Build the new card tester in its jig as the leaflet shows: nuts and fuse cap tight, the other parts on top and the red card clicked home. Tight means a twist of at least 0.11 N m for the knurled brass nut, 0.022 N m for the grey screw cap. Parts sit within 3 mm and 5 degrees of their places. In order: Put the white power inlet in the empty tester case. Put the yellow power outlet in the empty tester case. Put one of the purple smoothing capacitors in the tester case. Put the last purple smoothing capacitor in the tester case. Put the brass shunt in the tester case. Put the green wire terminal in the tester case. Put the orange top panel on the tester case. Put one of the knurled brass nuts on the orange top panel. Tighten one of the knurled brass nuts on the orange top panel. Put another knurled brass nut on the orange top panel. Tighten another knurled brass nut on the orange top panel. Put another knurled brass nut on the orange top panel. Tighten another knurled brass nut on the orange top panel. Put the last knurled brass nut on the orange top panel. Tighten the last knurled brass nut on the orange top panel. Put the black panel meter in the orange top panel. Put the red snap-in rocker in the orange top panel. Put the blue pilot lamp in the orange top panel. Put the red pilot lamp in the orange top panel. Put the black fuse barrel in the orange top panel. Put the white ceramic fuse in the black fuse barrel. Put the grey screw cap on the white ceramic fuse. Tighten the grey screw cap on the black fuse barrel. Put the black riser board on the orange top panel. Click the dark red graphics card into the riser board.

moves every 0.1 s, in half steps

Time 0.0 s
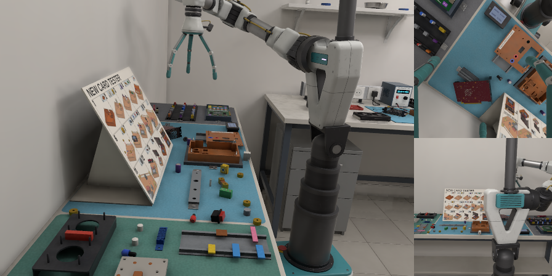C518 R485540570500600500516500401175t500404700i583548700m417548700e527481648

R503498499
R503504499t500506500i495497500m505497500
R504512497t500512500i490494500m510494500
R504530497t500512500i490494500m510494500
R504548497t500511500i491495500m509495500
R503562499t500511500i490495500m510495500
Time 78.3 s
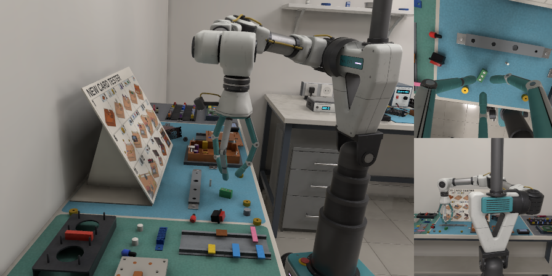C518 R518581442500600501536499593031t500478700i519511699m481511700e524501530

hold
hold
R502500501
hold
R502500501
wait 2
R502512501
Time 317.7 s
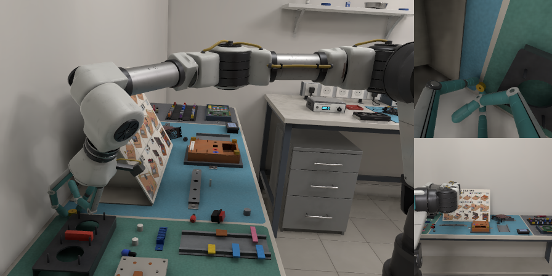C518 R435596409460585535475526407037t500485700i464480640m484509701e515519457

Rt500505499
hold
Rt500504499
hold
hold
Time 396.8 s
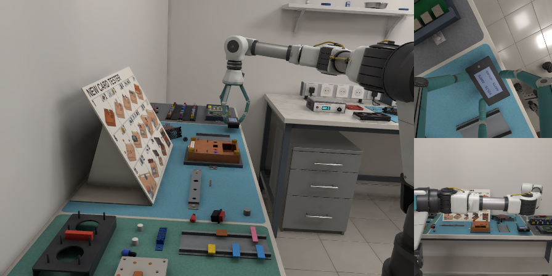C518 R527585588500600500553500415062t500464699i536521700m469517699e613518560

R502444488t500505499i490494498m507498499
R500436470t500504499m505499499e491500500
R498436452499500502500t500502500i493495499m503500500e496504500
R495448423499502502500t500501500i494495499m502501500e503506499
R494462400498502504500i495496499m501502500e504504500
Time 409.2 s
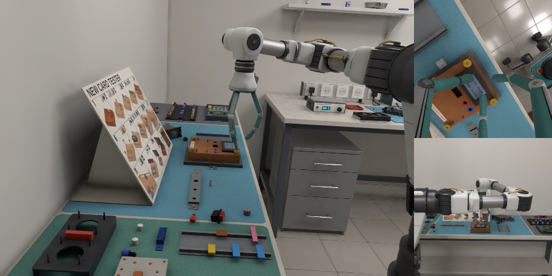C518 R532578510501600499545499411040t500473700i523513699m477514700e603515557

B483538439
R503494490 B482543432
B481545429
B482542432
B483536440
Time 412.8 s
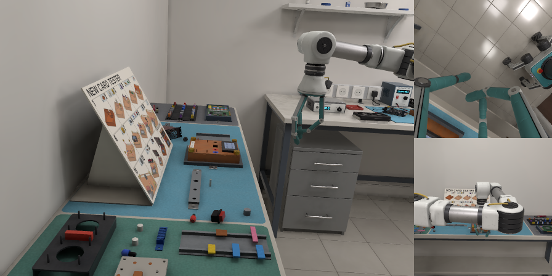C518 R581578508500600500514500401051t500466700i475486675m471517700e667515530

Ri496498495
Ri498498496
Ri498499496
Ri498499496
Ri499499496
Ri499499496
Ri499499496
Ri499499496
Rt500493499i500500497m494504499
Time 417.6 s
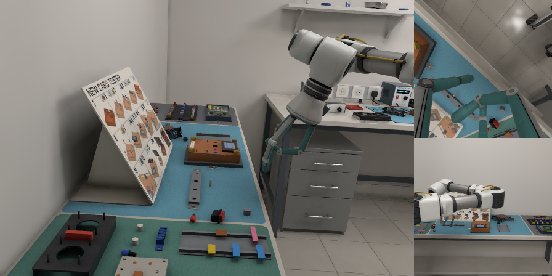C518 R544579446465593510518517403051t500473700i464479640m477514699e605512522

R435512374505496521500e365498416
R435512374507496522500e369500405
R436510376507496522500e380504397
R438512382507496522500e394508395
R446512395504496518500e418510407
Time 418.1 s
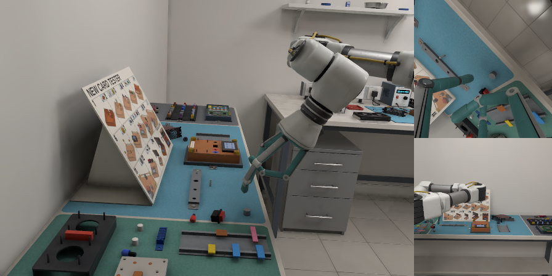C518 R529582420451586514517525405051t500473700i464479640m477514699e576512500

R457514414503498515500e438512420
R472520440
R483526464501500507500
R493522483
R497512492501498503500
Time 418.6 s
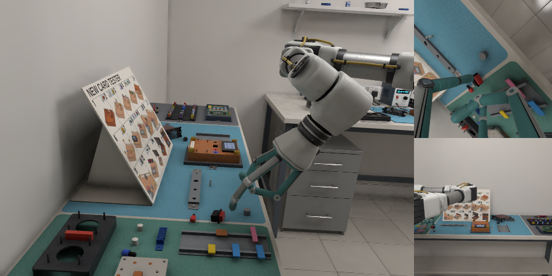C518 R523587410446583515516527405051t500473700i464479640m477514699e566515488

hold
hold
hold
hold
R495508502
R487518502
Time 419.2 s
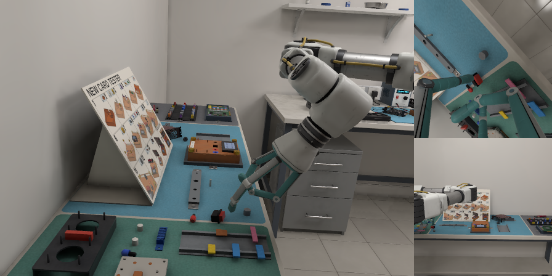C518 R523587410446583514517527405051t500473700i464479640m477514699e566515488

R479530505
R477532506
R479532505
R482528504
R486522502
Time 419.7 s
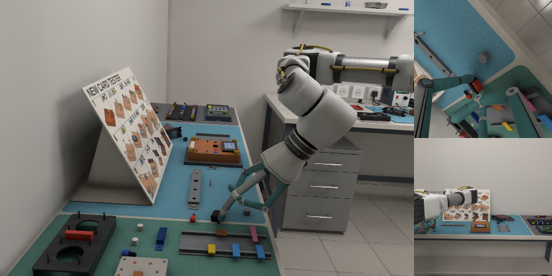C518 R518594412446583514517527405051t500473700i464479640m477514699e567519488

R491514500
hold
R498502499
hold
hold
hold
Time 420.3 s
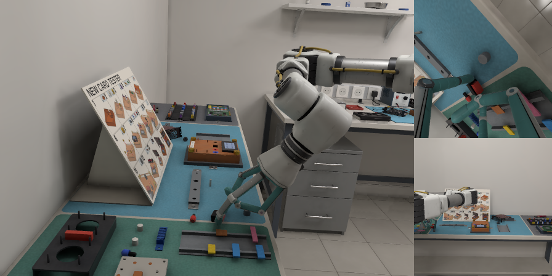C518 R517596412446583514517527405051t500473700i464479640m477514699e567520488

Rt500503500m502499501
hold
Rt500503500m502498500
Rt500503500m503498500
Rt500503500m504498500
Rt500503500
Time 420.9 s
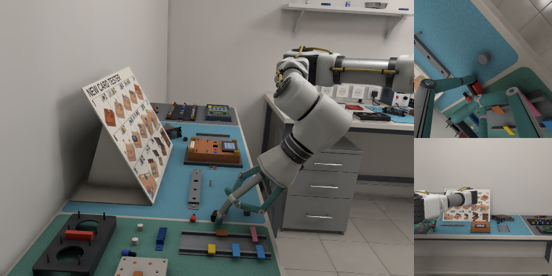C518 R517596412446583514517527405046t500477700i464479640m479512700e567521488

Rt500504500m504497499
Rt500504499m504496499
Rt500505499
Rm504496499
Rm504496499
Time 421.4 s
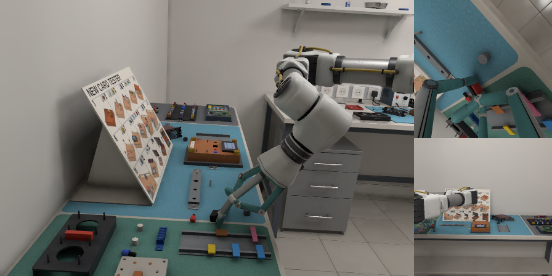C518 R517596412446583514517527405041t500481699i464479640m482510700e567520489

hold
Rt500501500
Rt500501499
R502494496
R502488496
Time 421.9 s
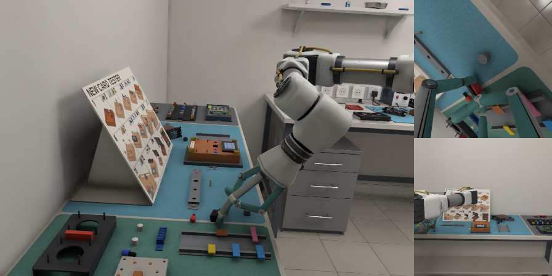C518 R517596412446583514517527405041t500480699i464479640m483510700e567520489

R502480496e501484503
R501476498
R501476498
R503482499
R503488499
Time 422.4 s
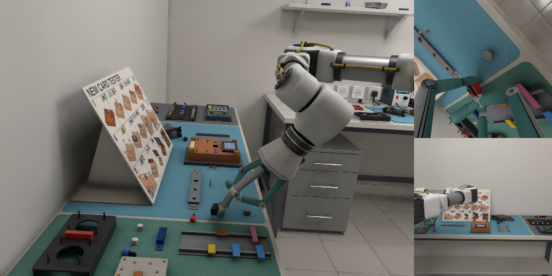C518 R517592412446583514517527405041t500479699i464479640m483510700e567517489

hold
hold
hold
R500486504503496499500
R500476513508488497500
R498472535516472495500
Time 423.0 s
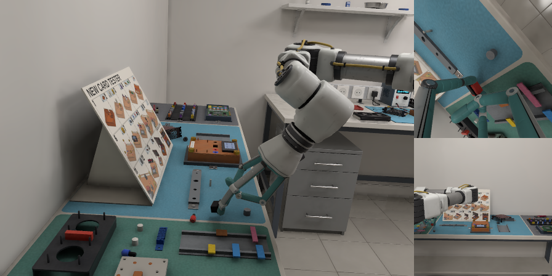C518 R517591413446583514518528406041t500479699i464479640m483510700e567516490

R496476555524454492500
R493482582537434490500
R492482602545416487500e587454593
R492482615552406487500e602456598
R491480621554400488500e615460599
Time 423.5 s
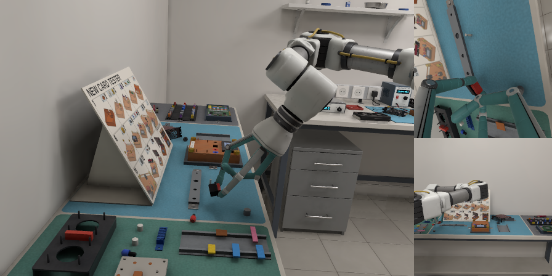C518 R515586430446584510561547436041t500479699i464479640m483510700e581507506

R491480621554398488500e618472589
R488480622555396490500e618482577
R489480621554398492500e614490566
R490480619553398494500e610500557
R489480616552400496500e603506549
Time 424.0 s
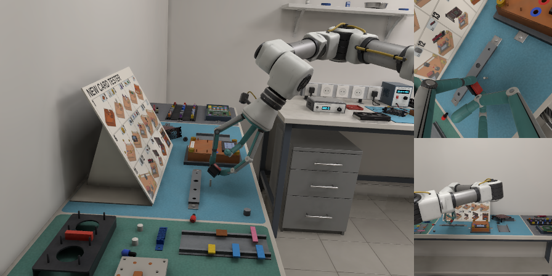C518 R513583454448585504585552507041t500479699i464479640m483510700e606503522

R489480616551400497500e594510540
R489482616550400499500
R489480616551400502500
R491480617551400502500
R491480617550398504500
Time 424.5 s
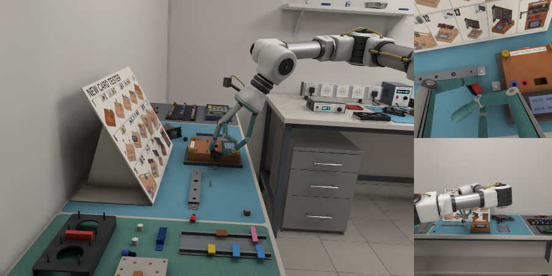C518 R510579479449586497553534578041t500479699i464479640m483510700e624506529

R489482616550398504500
R489482616549398505500
R490484605545408508500e524512506
R493488591538420509500e516506504
R495498565530440507500
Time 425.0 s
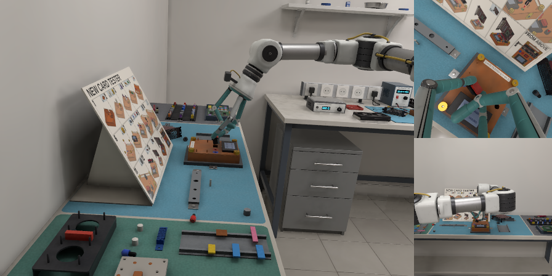C518 R508576505451586490480500598041t500479699i464479640m483510700e631509531

R498512542521460504500
R499518520512478502500
R501512507
hold
hold
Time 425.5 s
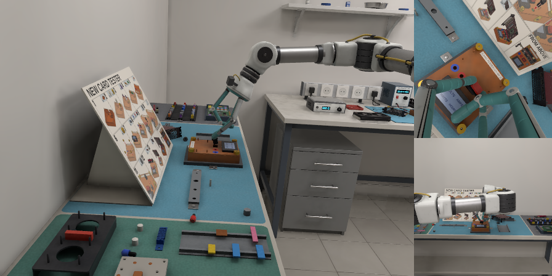C518 R508579511451587489462491592041t500479699i464479640m483510700e632510531

R502496496
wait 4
R501500498497500501500
R500504500496500500500
R500506500
R501504498
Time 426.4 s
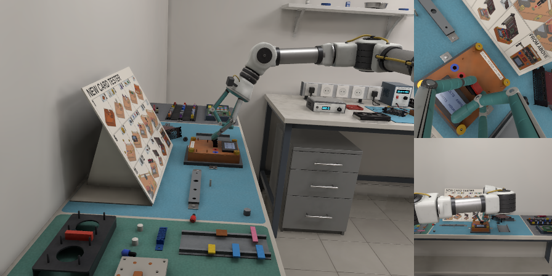C518 R507580512451586487462492592041t500479699i464479640m483510700e632510531

R501502498
R501502498
R500502500
hold
R502500496504500505500
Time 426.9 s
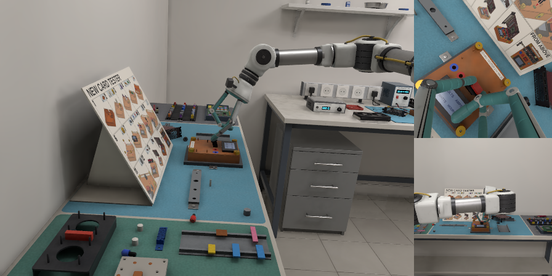C518 R507581512451586487462493592041t500479699i464479640m483510700e631510531

R505500494506500510500
R511502492510500514500
R514502491513500518500
R514504490516500522500
R513504489517498524500
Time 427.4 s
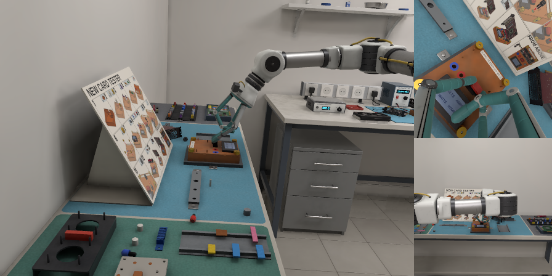C518 R508581511444582492463483592041t500479699i464479640m483509700e637512531

R513506489517498524500
R513506489516500522500
R512506490511500517500
R508504493508500511500
R505504494505500507500
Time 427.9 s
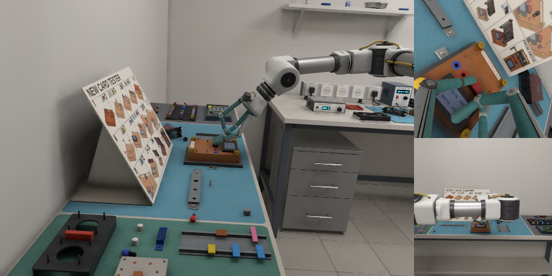C518 R509582510431572501467467589041t500479699i464479640m483509700e644514532

R504504493503500506500
R503504495
hold
hold
hold
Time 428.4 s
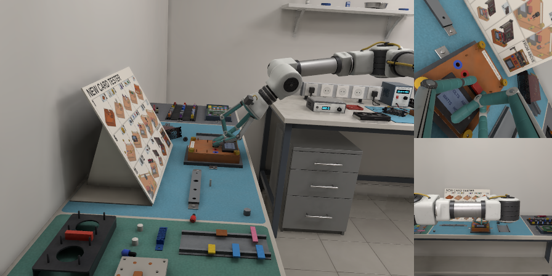C518 R510583510429570502468465588041t500479699i464479640m484510700e645514532

hold
Rt500497500m497502500
Rm498501500
hold
Rm497502500
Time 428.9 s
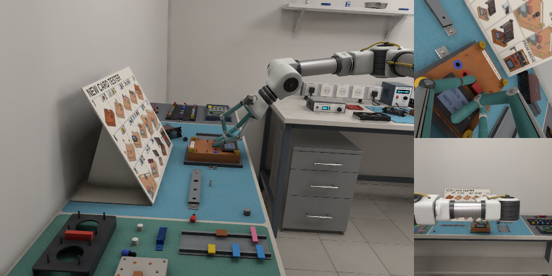C518 R510583510429570502468465588045t500477699i464479640m482511700e645514532

hold
hold
Rt500499500
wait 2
R505488496
R509480496
R511474497
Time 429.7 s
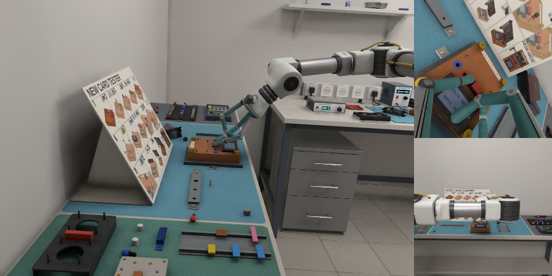C518 R510583510429571502468465588047t500476699i464479640m479512700e646514532

R513474498
hold
R505488496
hold
R502496496
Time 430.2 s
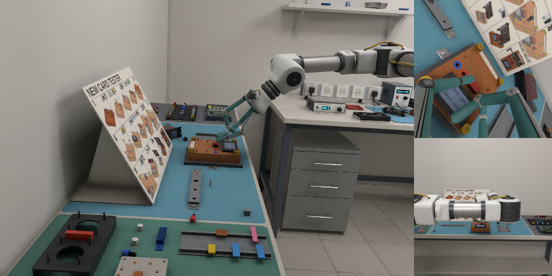C518 R511579510429570502468465588047t500476699i464479640m479512700e648514532

hold
R502498496501500498500t500502500i517510533m503498499
R501498498501500494500t500504501i552530560m505497500
R499496497500500487500t500504500
R495494497500500475500t500504500
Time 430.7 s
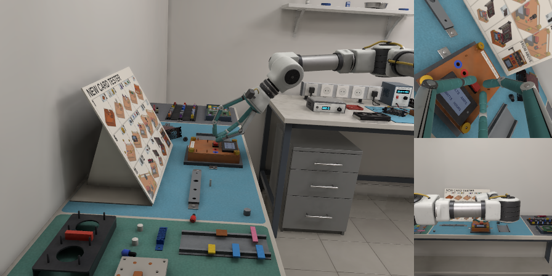C518 R511579510433574502466467588022t500479700i511506698m484510700e646514532

R492494498500500462500m501499500
R488494496499500450500e397464489
R488494496499500441500
R487494495498500436500
R487494495498500436500
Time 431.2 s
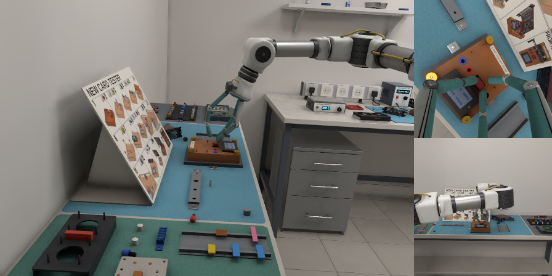C518 R511580510466594501456484588024t500481699i516509700m484509700e626507529

R487496495497500440500
R488498496500500448500
R493498496501500460500
R497498496501500471500
R499496497501500485500
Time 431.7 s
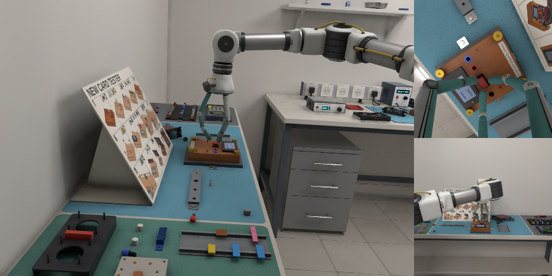C518 R511581510499600500453500588024t500481699i516509700m484509700e602502520

R501496498
hold
hold
hold
R503502499t500502500i497499500m503498500
R503504499t500505500i495497500m505497500
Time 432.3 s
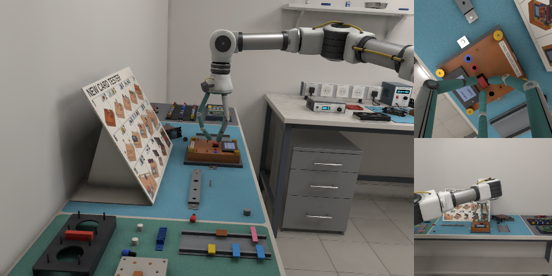C518 R511581510500600500453500588021t500483699i514509700m485508700e600502519

Rm505497500
Rt500505500i495497500m505497500
R504498497t500505500i495497500m505497500
Rm505497500
R504500497t500505500i495497500m505497500
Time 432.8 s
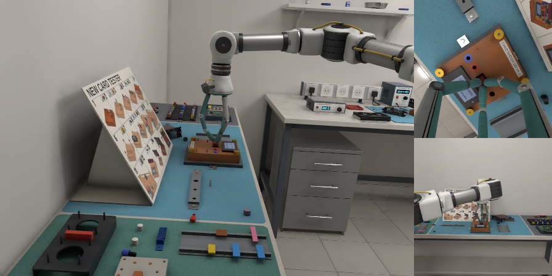C518 R511582510500600500453500588004t500490699i507504700m493504700e600502519

R502502496t500505500i495497500m505497500
R502508496
R501512498t500505500
R501516498t500505498i493496497m508496497
R501520498t500505498i492496497m509495497
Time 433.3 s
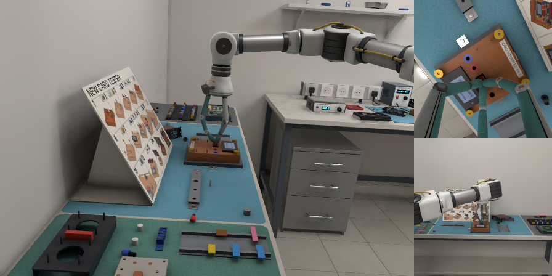C518 R511583510499600500454500589000t500494700i505503700m495502700e600503519

R501522498t500508497i489494496m512494496
R502524496t500514495i482490492m519490492
Rt500518493i477487489m524487489
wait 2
R504524497t500516493
R504528497
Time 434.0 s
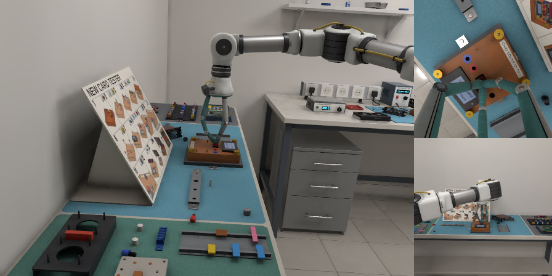C518 R511583510499600500454499589000t500495699i503502699m495502699e600503519

R504530497
R504532497
hold
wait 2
R504528497t500514494i481489491m521489491
R504520497t500503498i493496496m509496496
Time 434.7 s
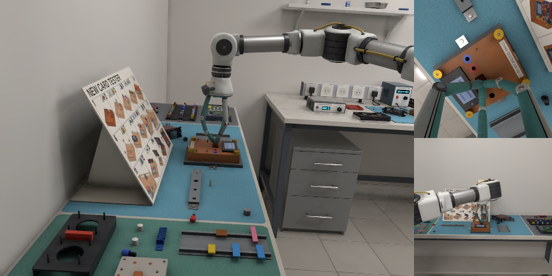C518 R511583510499600500454499589000t500495699i503502699m495502699e600504519

R504506497t500492500i507504500m495504500
R504490497t500488501i511506501m490507501
R504474497t500488502i511506502m489507502
R504460497t500490502i508505502m490506502
R505458496t500497501m497502501
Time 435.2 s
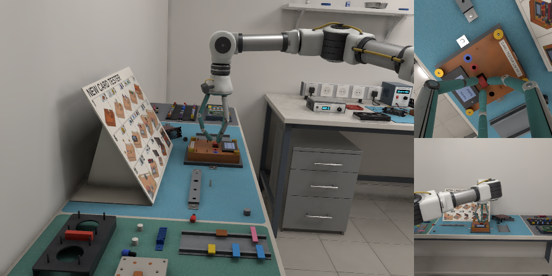C518 R511581510500600500453500588021t500482699i514508699m485508699e600503519

R505468496t500500501i501500500
R502482496t500501500
Re493494496
hold
Rm501500500
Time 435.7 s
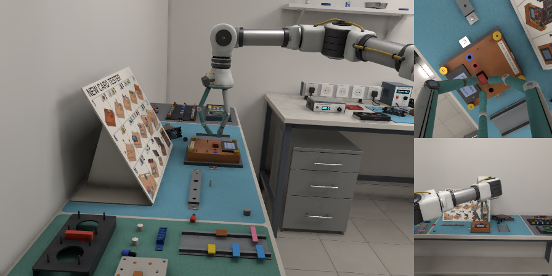C518 R511577510500600500453500589022t500482700i515508699m484509700e600500519

hold
hold
hold
Rt500494500i490495497m494503500
hold
Rt500495500i490495497
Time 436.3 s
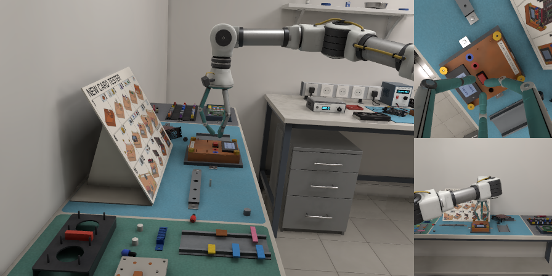C518 R511577510500600500453500588023t500477700i507504697m480512700e600500518

Rt500498500i491494496
Ri491494496
Ri491494496
Ri491495495
Ri491495495
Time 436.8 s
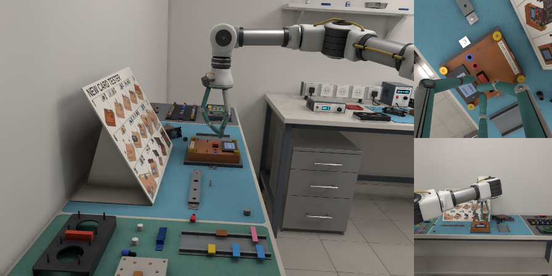C518 R511577510500600500453500588025t500476700i493496690m479512700e600500519

Ri491495495
Ri491495495
Ri491495494
Ri492495494
Ri492495494
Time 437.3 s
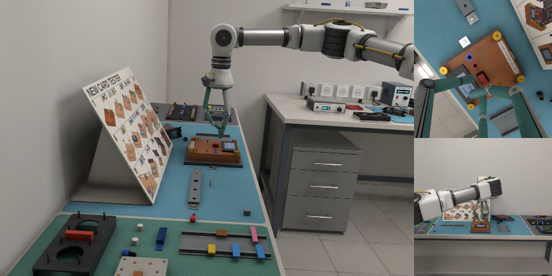C518 R511577510500600500453500589035t500476700i480488682m479512700e600500519

Rt500494500i500500498m494503500
Ri495498495
Rt500495500i496498496m495503500
Rt500498500i494497495
Ri497498496
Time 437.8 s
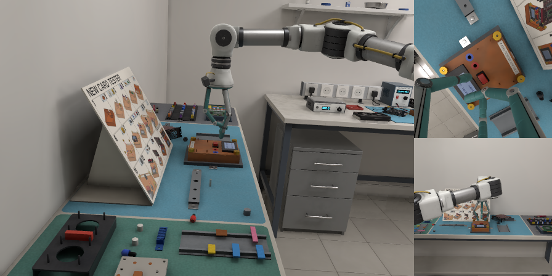C518 R511577510500600500453500589049t500469700i473484675m473515700e600500519

Ri498499497
Ri499499497
Ri499499497
Ri499499497
Ri499499497
Ri499499497
Ri499499497
Ri499500497
Ri499500497
Rt500493500i501501498m494504500
Ri499499497
Ri498499496
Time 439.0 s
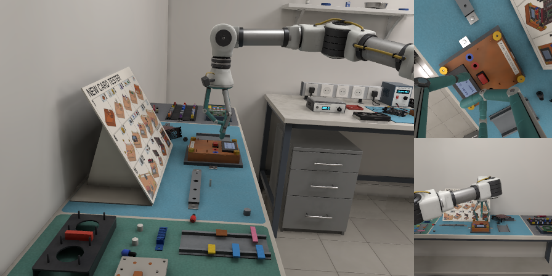C518 R511577510500600500453500588059t500464700i470482664m469518700e600500518

Ri498499496
Ri498499496
Ri499499496
Ri499499496
Ri499500497
Ri499500497
Ri499500497
Ri499500497
Ri499500497
Ri499499496
Ri500499496
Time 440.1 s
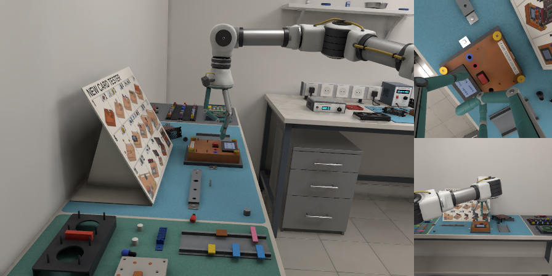C518 R511577510500600500453500588064t500462700i465480651m467519700e600500519

Rt500508500i500499496m507495500
Ri500500496
Rt500508500i499500496m507496500
Rt500507499i499500496m507497499
Rt500505500i500500496
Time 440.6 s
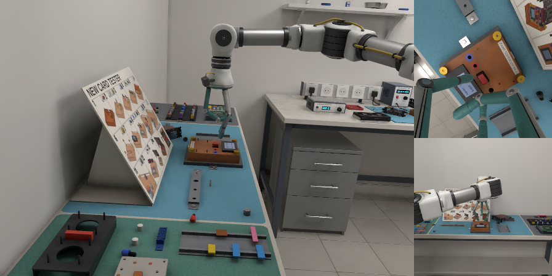C518 R511577510500600500453500588050t500473699i464479645m477514699e600500519

Ri500500496m503498500
Rt500501500i500500496
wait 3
R500482491500502500500
R497468480498506499500
R491466457497516501500
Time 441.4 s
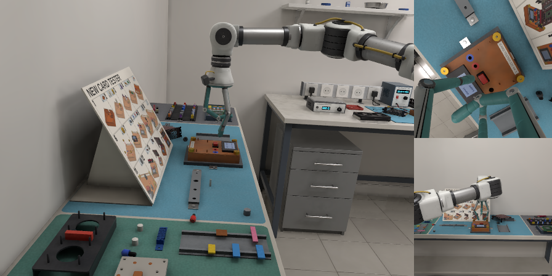C518 R511575509500600500454500589047t500475699i464479640m479512700e600500518

R483478433496526500500
R476494404496536500500
R466502383494544499500
R461508367493550501500e445498462
R460508360491554500500e443496457
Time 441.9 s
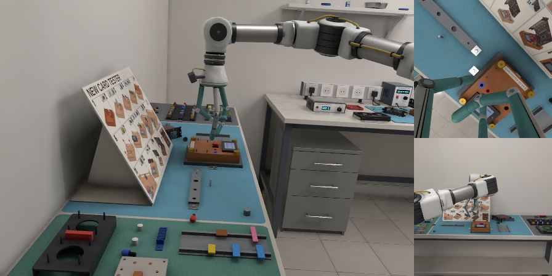C518 R505574489500600496479504598047t500475699i464479640m479512700e592498513

R460506357491554500500
R461506358490554497500
R459508359490554497500
R459508359490556497500
R459508359490556497500
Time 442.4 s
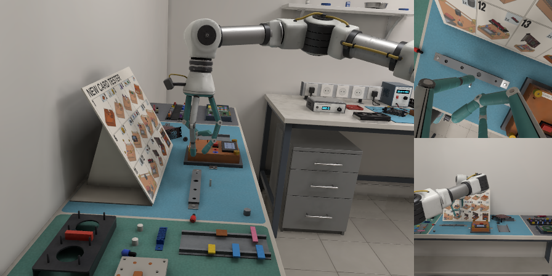C518 R495576459499599490519510598047t500475699i464479640m479512700e579498501

R461508358491554495500e440504428
R460506360489554494500
R460508360489554494500
R460510360489554494500
R459508359490554493500
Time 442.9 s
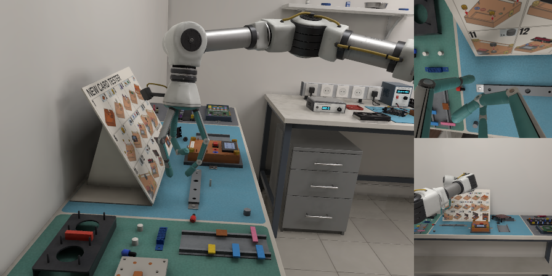C518 R486578429498599483557515581047t500475699i464479640m479512700e566499484

R460508357490554493500
R461508358490554493500
R462508361490552493500
R461508367490550493500
R467508381491544491500
